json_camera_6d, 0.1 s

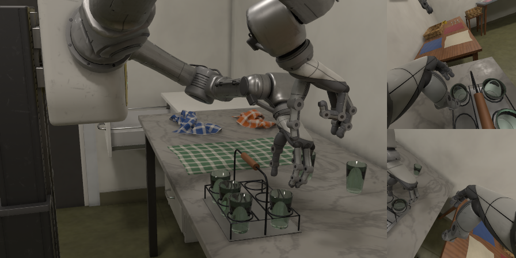R 232 3 813, 0 96 27, 96 -8 27, 79, tips 11 4 134, 25 99 136, 7 98 135, -11 43 71. L 219 113 1038, -22 97 13, -49 -22 84, 63, tips 12 -11 134, 26 -90 135, 7 -90 136, -11 -43 71. Base. Camera 1319, 0 -96 -26
{"right": {"position": [0.232, 0.003, 0.813], "rotation": [-0.282, -0.261, 0.923, 0.959, -0.075, 0.272], "gripper": 0.079, "thumb": [0.011, 0.004, 0.134], "index": [0.025, 0.099, 0.136], "middle": [0.007, 0.098, 0.135], "ring": [-0.011, 0.043, 0.071]}, "left": {"position": [0.219, 0.113, 1.038], "rotation": [-0.845, -0.117, -0.522, -0.489, -0.224, 0.843], "gripper": 0.063, "thumb": [0.012, -0.011, 0.134], "index": [0.026, -0.090, 0.135], "middle": [0.007, -0.090, 0.136], "ring": [-0.011, -0.043, 0.071]}, "base": [0.000, 0.000, 0.000]}

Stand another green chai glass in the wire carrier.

{"right": {"position": [0.232, 0.003, 0.812], "rotation": [-0.282, -0.261, 0.923, 0.959, -0.075, 0.272], "gripper": 0.079, "thumb": [0.011, 0.003, 0.134], "index": [0.025, 0.098, 0.136], "middle": [0.007, 0.098, 0.135], "ring": [-0.011, 0.044, 0.070]}, "left": {"position": [0.222, 0.102, 1.035], "rotation": [-0.845, -0.119, -0.521, -0.488, -0.227, 0.843], "gripper": 0.063, "thumb": [0.012, -0.012, 0.134], "index": [0.026, -0.090, 0.135], "middle": [0.007, -0.091, 0.136], "ring": [-0.011, -0.043, 0.071]}, "base": [0.000, 0.000, 0.000]}
